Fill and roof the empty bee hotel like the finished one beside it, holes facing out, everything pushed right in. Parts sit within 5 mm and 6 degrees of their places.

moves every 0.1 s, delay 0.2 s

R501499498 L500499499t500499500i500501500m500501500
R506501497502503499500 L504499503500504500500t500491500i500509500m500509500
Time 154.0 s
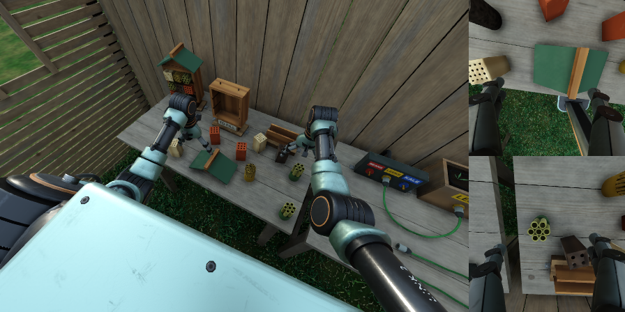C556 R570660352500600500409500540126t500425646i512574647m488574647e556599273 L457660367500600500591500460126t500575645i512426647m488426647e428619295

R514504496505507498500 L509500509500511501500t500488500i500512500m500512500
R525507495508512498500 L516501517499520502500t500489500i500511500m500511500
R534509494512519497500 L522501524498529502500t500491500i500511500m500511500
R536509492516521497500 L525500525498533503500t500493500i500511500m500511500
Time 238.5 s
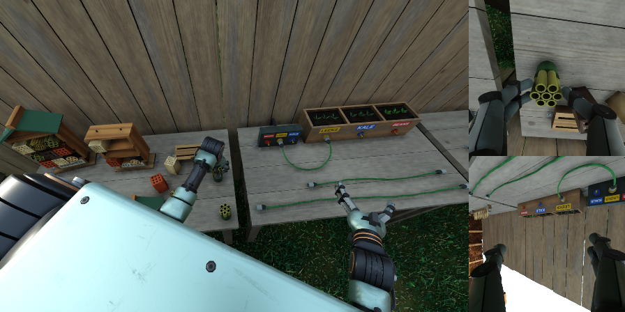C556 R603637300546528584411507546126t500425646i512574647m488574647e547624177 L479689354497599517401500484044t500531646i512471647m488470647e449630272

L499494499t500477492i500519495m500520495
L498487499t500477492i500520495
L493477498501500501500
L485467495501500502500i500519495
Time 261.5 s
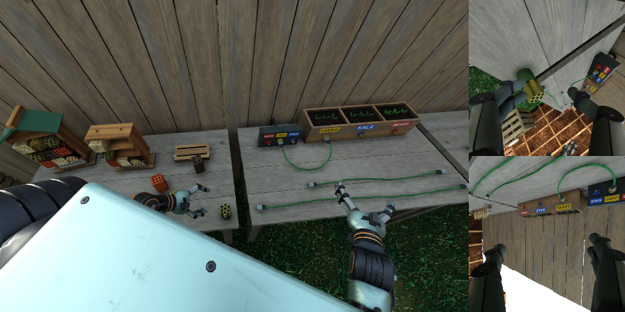C556 R603637300546528584411507546126t500425646i512574647m488574647e547624177 L470679312565571529519449584066t500542646i512459647m488459646e389603239

L515499493476492499500
L512499493479493500500
L509498495484495500500
L506498496490497500500
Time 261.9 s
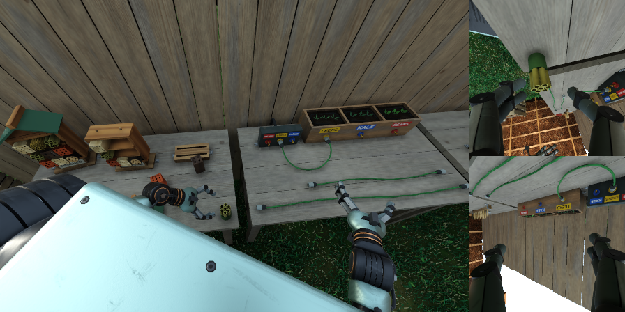C556 R603637300546528584411507546126t500425646i512574647m488574647e547624177 L477679309565576509506483598066t500542646i512459647m488459646e396611242

L503499498496498500500
hold
L500500499500500500500
hold
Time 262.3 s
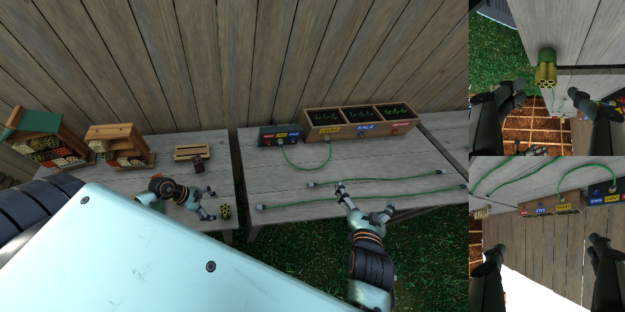C556 R603637300546528584411507546126t500425646i512574647m488574647e547624177 L480679307564577500500500600066t500542646i512459647m488459646e399614243

hold
L500499500
hold
L505504500
L512513500500502500500
L518519500
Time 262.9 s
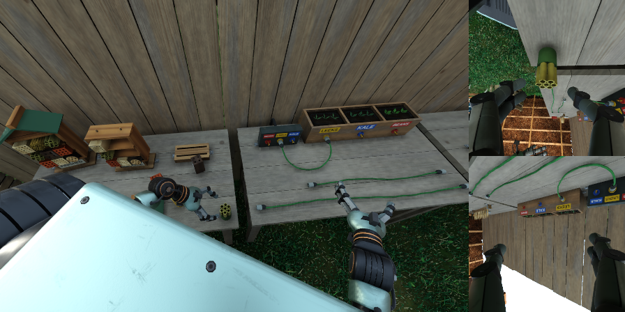C556 R603637300546528584411507546126t500425646i512574647m488574647e547624177 L480679307564577500500500600066t500542646i512459647m488459646e399614243

L519520499
L515516499t500495500i500505500m500505500
L510510499
L505506499t500488500i500512500m500512500
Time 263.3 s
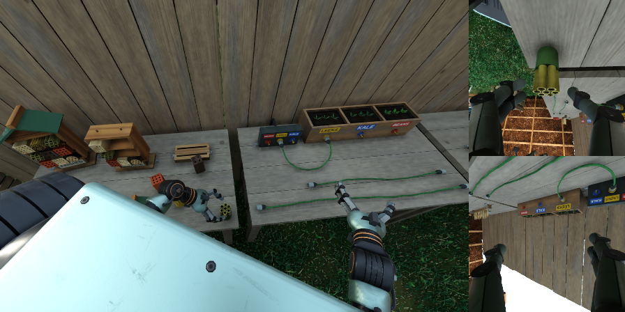C556 R603637300546528584411507546126t500425646i512574647m488574647e547624177 L486686307564577499502500600066t500542646i512459647m488459646e412621240

L502503500t500488500i500512500m500512500
Lt500492500i500508500m500507500
Lt500494498i500505499m500504499
L500500499t500485495i500511497m500510497
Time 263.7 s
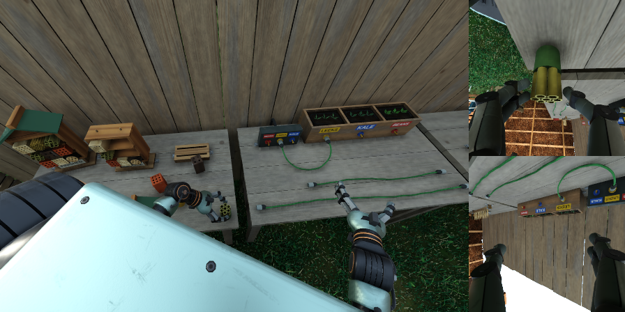C556 R603637300546528584411507546126t500425646i512574647m488574647e547624177 L489690307564577499502500600047t500532646i512468647m488469647e417623240

Lt500477492i500517495m500517496
L500497499t500476492i500518495m500517496
L501492499t500476492i500520495m500519495
L500484502502502500500
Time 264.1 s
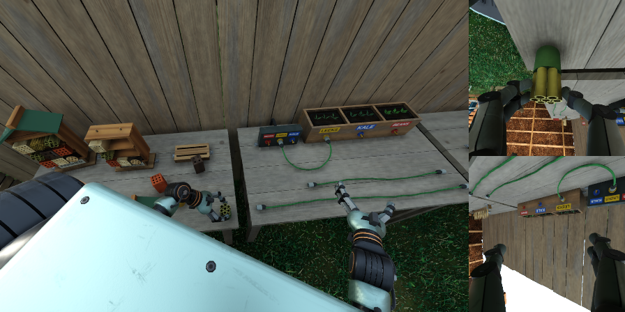C556 R603637300546528584411507546126t500425646i512574647m488574647e547624177 L489690307564577499502500600043t500530645i512470647m488470646e417623240

L497475507506505501500
L493473515515510503500
L488477526525516505500
L485481533530521507500
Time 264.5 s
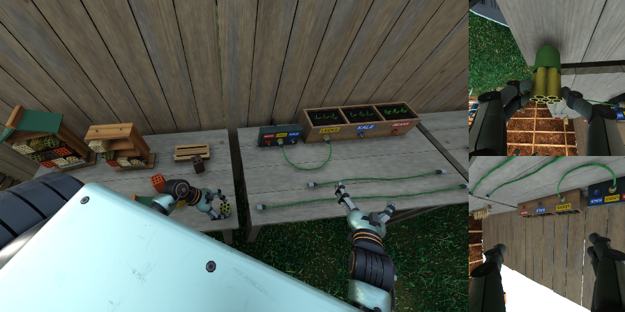C556 R603637300546528584411507546126t500425646i512574647m488574647e547624177 L489684308564577500505496600042t500530645i512470647m488471646e414622240

L483482536532522509500
L483483537532521511500
L483482537531521513500
L483482537530521514500
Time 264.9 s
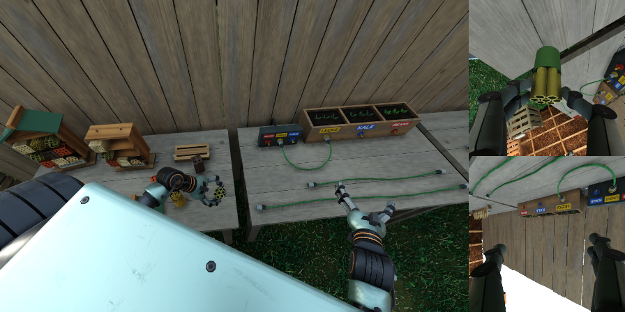C556 R603637300546528585411507546126t500425646i512574647m488574647e547624177 L483675322558580515535459584042t500530645i512470647m488471646e406619247

L482482537530521515500
L484484532525518514500
L489488523518513511500
L494493513511508506500
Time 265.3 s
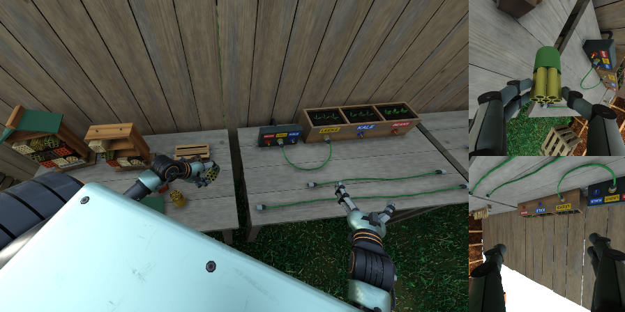C556 R603637300546528585411507546126t500425646i512574647m488574647e547624177 L475667339549580535567439543042t500530645i512470647m488471646e398615255

L498496504505503503500
L500499499
hold
L500499499
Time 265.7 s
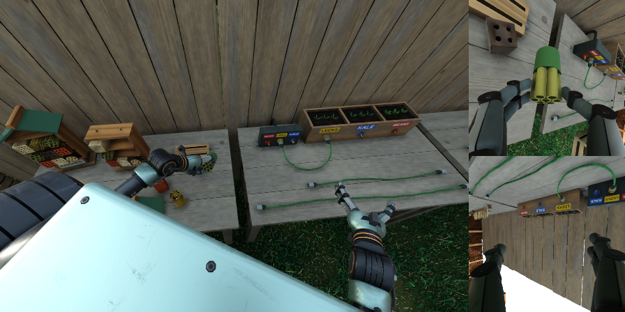C556 R603637300546528584411507546126t500425646i512574647m488574647e547624177 L471664346546578543578441522042t500530645i512470647m488471646e396613259

B500499503
B501498514
B501496528
B502493542
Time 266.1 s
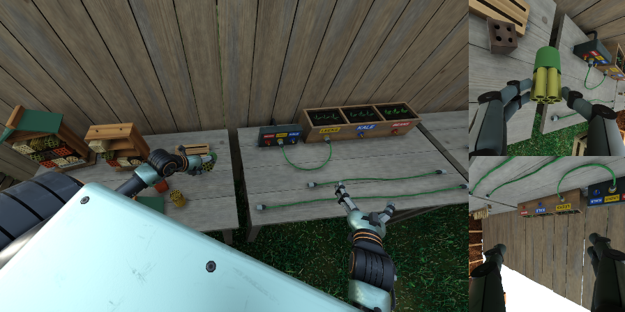C556 R603637300546528584411507546126t500425646i512574647m488574647e547624177 L471664346546578543578442522042t500530645i512470647m488471646e396613259

B503491554
B504489564
B504489569
B504488572
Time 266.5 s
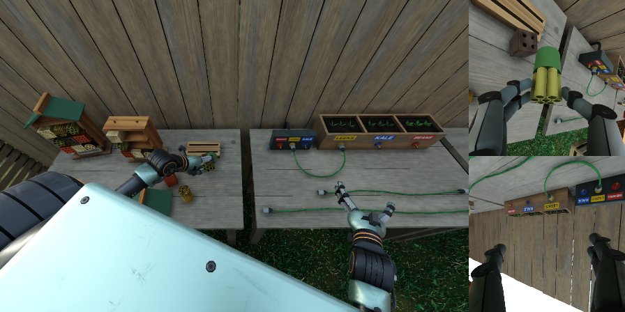C556 R603637300546527584411507546126t500425646i512574647m488574647e548624177 L472664346546578543578441522042t500530645i512470647m488471646e396613259

B504488572
B504489567
B504490562
B503492551
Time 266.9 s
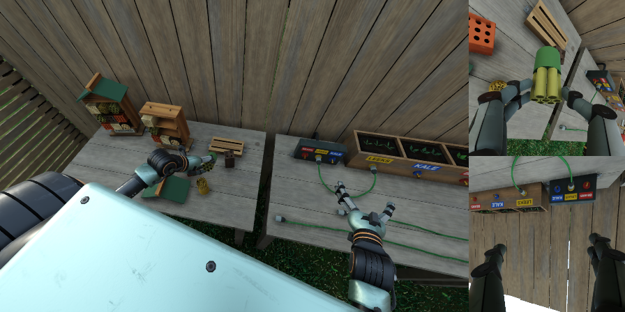C556 R603637300546528584411507546126t500425646i512574647m488574647e547624177 L471664346546578543578442522042t500530645i512470647m488471646e396613259

B502494539
B501497524
hold
hold
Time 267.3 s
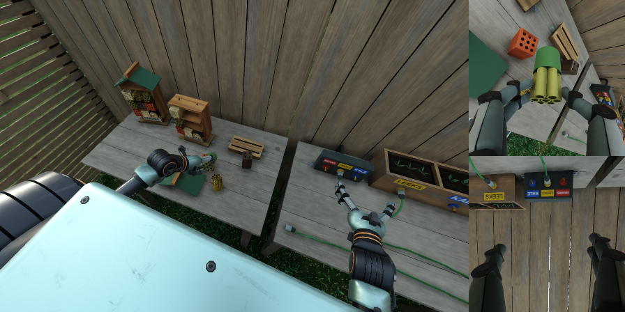C556 R603637300546528584411507546126t500425646i512574647m488574647e547624177 L471664346546578543578442522042t500530645i512470647m488471646e396613259

hold
hold
hold
L495497508505504504500
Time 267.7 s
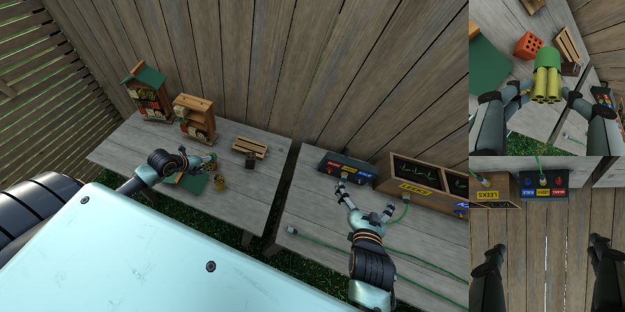C556 R603637300546528584411507546126t500425646i512574647m488574647e547624177 L472664346546578543578441522042t500530645i512470647m488471646e396613259

L489495520511508509500
L481492532517512513500
L476491540521515516500
L473490543521515518500
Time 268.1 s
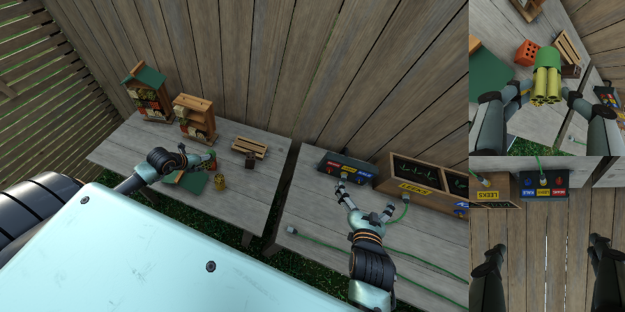C556 R603637300546528585411507546126t500425646i512574647m488574647e547624177 L469663351544577546583445513042t500530645i512470647m488471646e395612261

L472489544520514519500
L473488542519513518500
L473487540518512518500
L477488532514510515500
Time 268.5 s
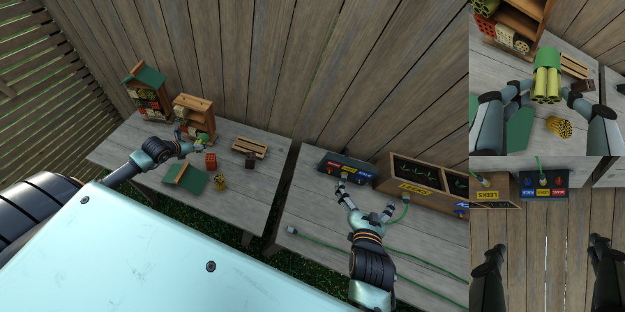C556 R603637300546528584411507546126t500425646i512574647m488574647e547624177 L458659369537571560593469480042t500530645i512470647m488471646e391608270

L482490524511507511500
L488494514507504507500
L494496506
L499497501501500501500
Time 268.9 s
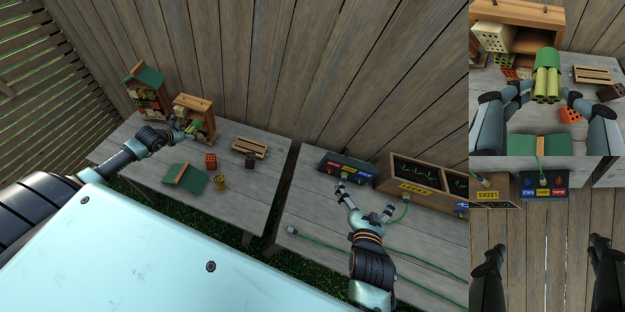C556 R603637300546528584411507546126t500425646i512574647m488574647e547624177 L448655385532565569592496462042t500530645i512470647m488471646e390604276

hold
L501499498
hold
L500499499501500500500
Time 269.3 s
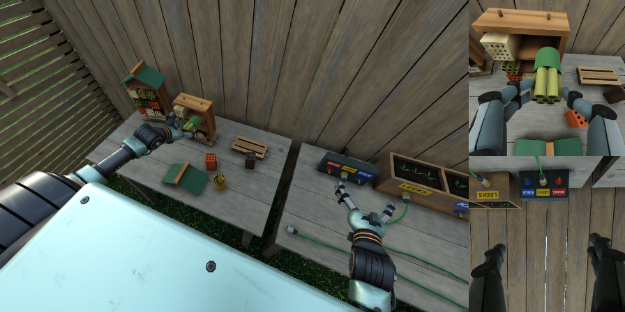C556 R603637300546528584411507546126t500425646i512574647m488574647e547624177 L446654387531564571592500460042t500530645i512470647m488471646e390604277

L500500500504499502500
L500501501507499503500
L502500504505499502500
L504499508
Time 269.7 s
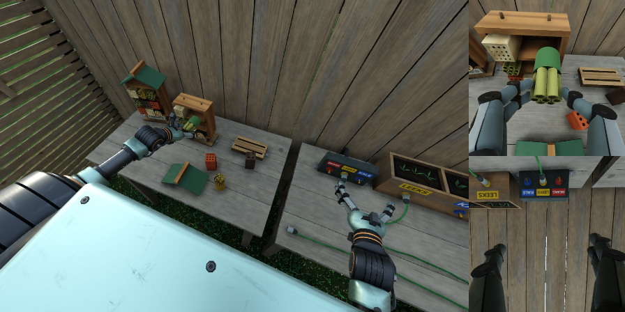C556 R603637300546528584411507546126t500425646i512574647m488574647e547624177 L446654387529562573592503461042t500530645i512470647m488471646e390605276

L505498510
L506498510
L505498510
L505498510
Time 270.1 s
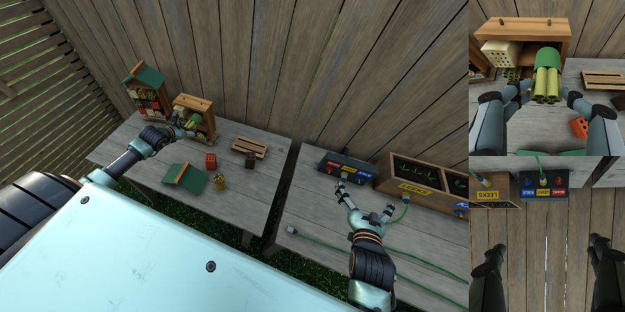C556 R603637300546528584411507546126t500425646i512574647m488574647e547624177 L447654391528560575592505462042t500530645i512470647m488471646e395609277

L507498512
L509498515
L510499518
L511499520
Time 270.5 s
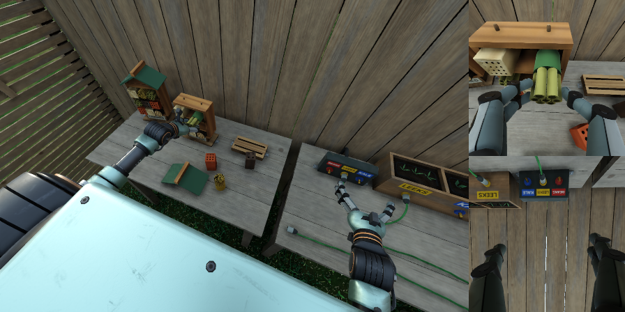C556 R603637300546528584411507546126t500425646i512574647m488574647e547624177 L450654397528560575592505462042t500530645i512470647m488471646e401613280

L511499519
L509499517
L507499513
L505499509
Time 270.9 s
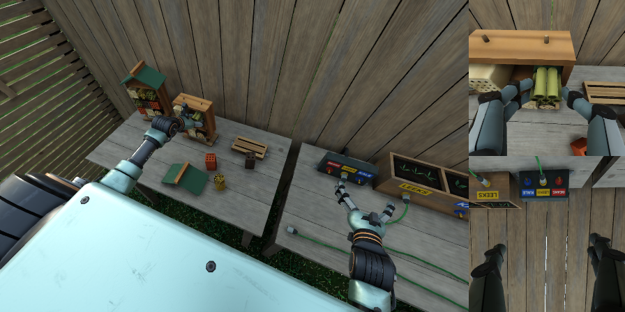C556 R603637300546528584411507546126t500425646i512574647m488574647e547624176 L454655406528560575592505462042t500530645i512470647m488471646e410617286

L503499505
Lt500478493i500520494
hold
hold
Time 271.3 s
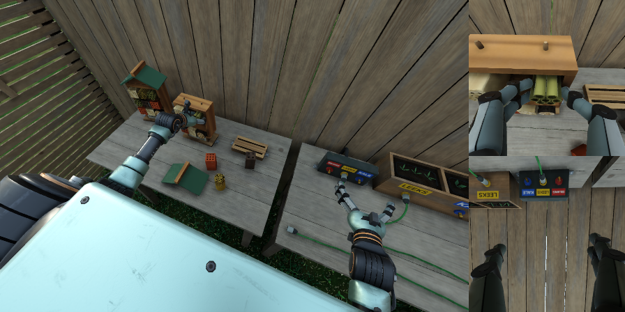C556 R603637300546527585411507546126t500425646i512574647m488574647e547624177 L456655410528560575592505461042t500529645i512470647m488471646e415617290

L501500500500500500500
hold
hold
hold
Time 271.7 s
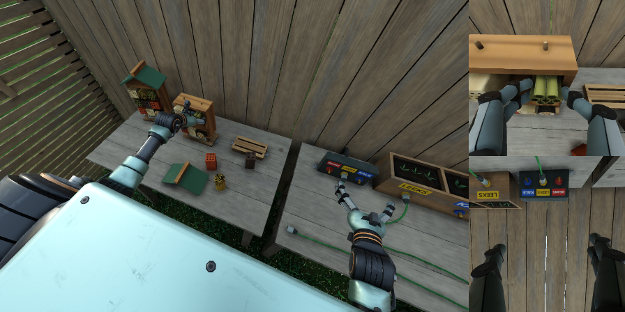C556 R603637300546528584411507546126t500425646i512574647m488574647e547624177 L456655409529560575592505461042t500529645i512470647m488471646e415617290

L502499501t500486497i500512497m500512497
L502499502t500498500i500502500m500502500
L502499502500499500500t500501500i500499500m500499500
Lt500503500i500498500m500498500
Lt500504500i500497500m500497500
L502499501t500507501i500496500m500496500
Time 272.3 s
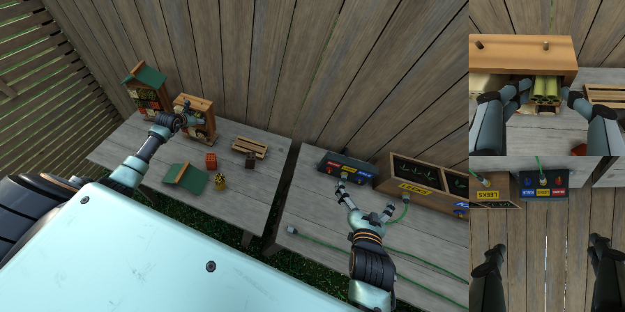C556 R603637300546527585411507546126t500425646i512574647m488574647e548624177 L456655409528561574592505461045t500530645i512468647m488468647e415617291

L499499495501500500500t500509501i500496500m500496500
L496499487t500510502
L491499479t500509501i500494500m500494500
L489499473500499499500t500505500i500496500
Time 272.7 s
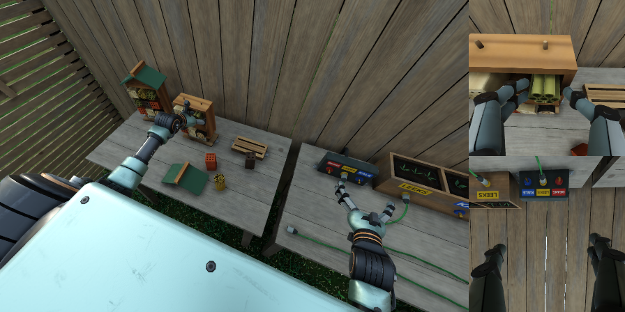C556 R603637300546528584411507546126t500425646i512574647m488574647e547624177 L455655408528560575592505461055t500536645i512464647m488464647e414617289

L491502472494494493500
L494507475487489486500
L500512482481484480500i500499500
L505515488476479475500
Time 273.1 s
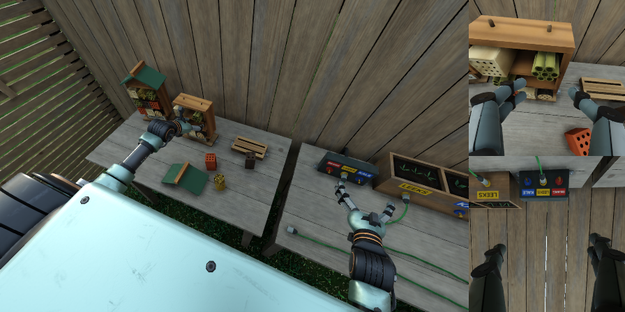C556 R603637300546527585411507546126t500425646i512574647m488574647e547624177 L452656398528563573594496467065t500542645i512460647m488460647e405615282

L508515491475477475500
L508514489474476477500
L508514487473475478500
L507513486472474479500
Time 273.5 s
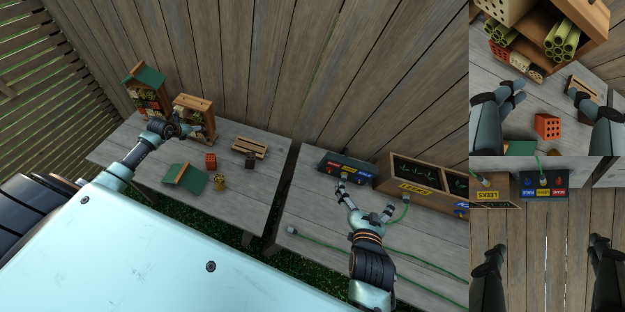C556 R603637300546528584411507546126t500425646i512574647m488574647e547624176 L453663392532575558590458505066t500542645i512459647m488459647e405614283

L507512485472474480500
L508512485471474482500
L508512484470473484500
L508510483470473486500
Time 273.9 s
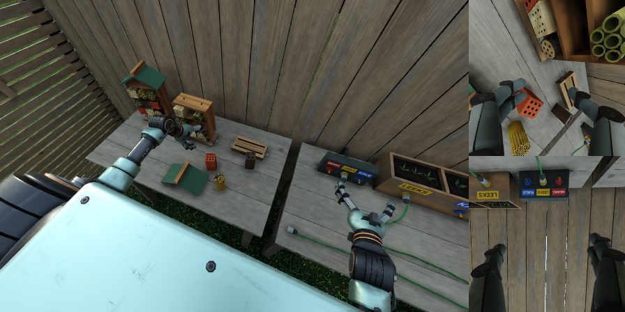C556 R603637300546528584411507546126t500425646i512574647m488574647e547624177 L457670385538585537562447557066t500542645i512459647m488459647e409615288

L508510481469473488500
L507509481470474490500
L506506484475479492500
L505504487481484495500
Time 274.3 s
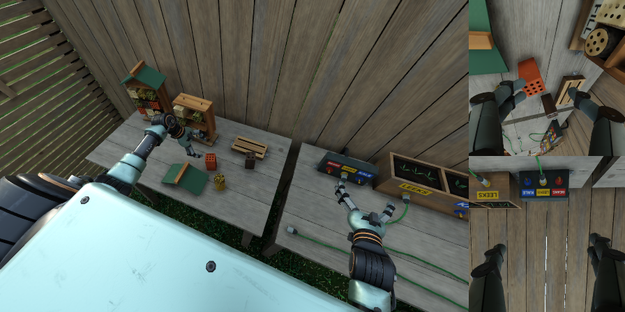C556 R603637300546528584411507546126t500425646i512574647m488574647e547624176 L460675377545588514522474594066t500542645i512459647m488459647e414616292

L503502491488490498500
L501501495493495499500
hold
hold
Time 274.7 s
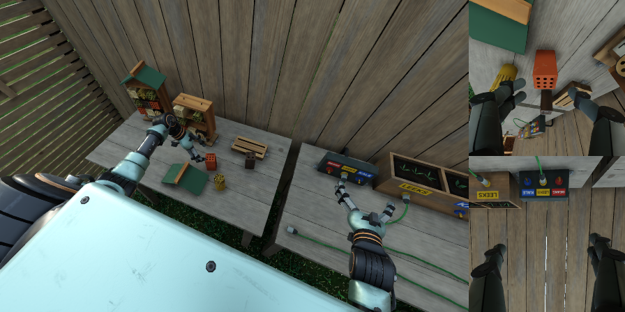C556 R603637300546528584411507546126t500425646i512574647m488574647e547624176 L462677373550587501500499600066t500542645i512459647m488459647e417616294

L500499499
hold
L503504498
L508514498
L512521498500501500500
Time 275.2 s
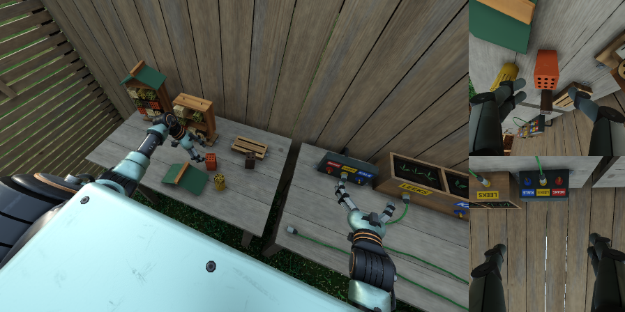C556 R603637300546528584411507546126t500425646i512574647m488574647e547624176 L462677373550587500499500600066t500542645i512459647m488459647e417616295

L514522498
L512517499t500495500i500505500m500505500
L507512499
L504506499t500488500i500512500m500512500
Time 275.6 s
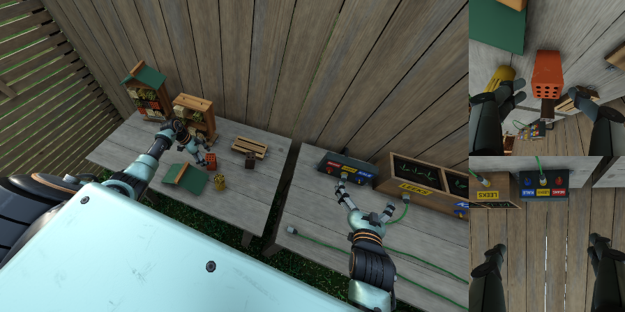C556 R603637300546528584411507546126t500425646i512574647m488574647e547624176 L467686372550587500501500600066t500542645i512459647m488459647e423618296

L502502499t500488500i500512500m500512500
L501501499t500498500i500502500m500502500
Lt500491498i500507499m500507499
Lt500482494i500514496m500513496
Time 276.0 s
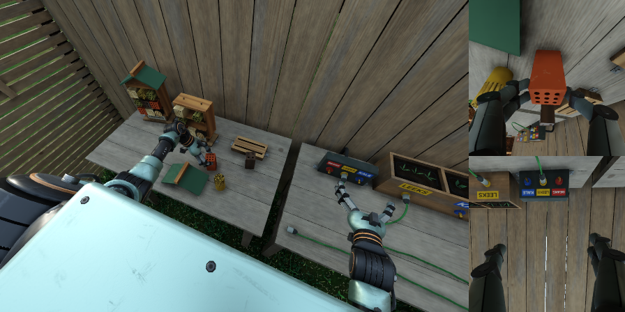C556 R603637300546528584411507546126t500425646i512574647m488574647e547624176 L469689372550587500500500600047t500533646i512469647m488469647e427618296

Lt500476492i500519495m500518495
L500496499
L501491499t500476493i500519495m500519495
L501484500503502499500
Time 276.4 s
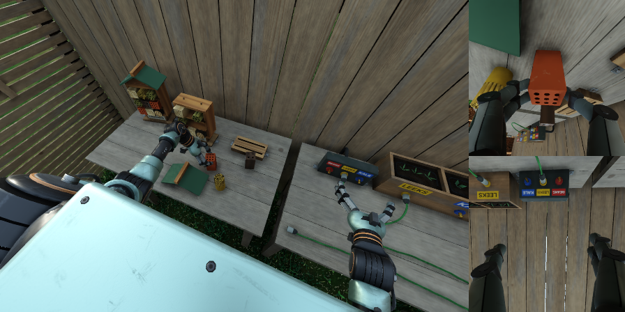C556 R603637300546528584411507546126t500425646i512574647m488574647e547624176 L469689372550587500500500600044t500531645i512470646m488470646e427618296

L499476501507506500500
L496476502514512501500
L493485504523520502500
L491493506528526503500
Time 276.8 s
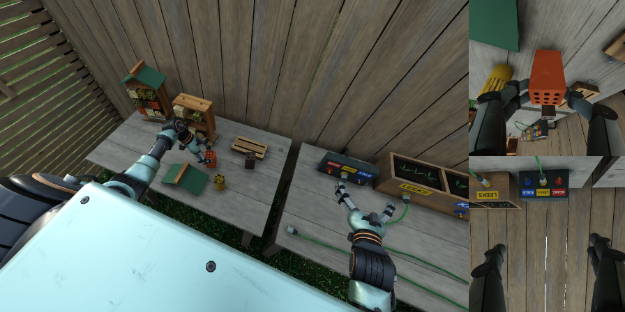C556 R603637300546528584411507546126t500425646i512574647m488574647e547624176 L468682373550587503507493600044t500531645i512469646m488470646e424618294

L490496508530527505500
L490496507530526508500
L489496506531526510500
L489496506530525511500
